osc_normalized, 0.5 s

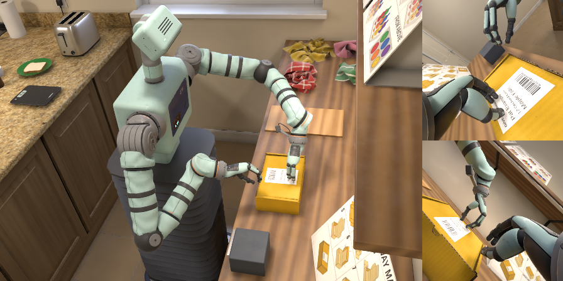R 364 -105 129, 61 10 -79, 78 13 61, 14, tips 13 26 105, 17 52 105, 3 53 105. L 479 -17 89, -1 0 -100, 0 100 0, 20, tips 12 -23 104, 18 -56 106, 3 -56 105. Base. Camera 590 -1094 1162, -27 72 -64, 96 26 -11

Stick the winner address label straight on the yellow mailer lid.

[-0.055, -0.506, 0.052, 0.083, -0.348, 0.131, 0.65, 0.000, 0.000, 0.000, 0.000, 0.000, 0.000, 0.000, 0.000, 0.000, 0.009, -0.006, -0.052, 0.000, 0.000, 0.000, 0.50, 0.000, 0.000, 0.000, -0.003, 0.007, -0.001, -0.004, 0.006, 0.002, 0.000, 0.000, 0.000]
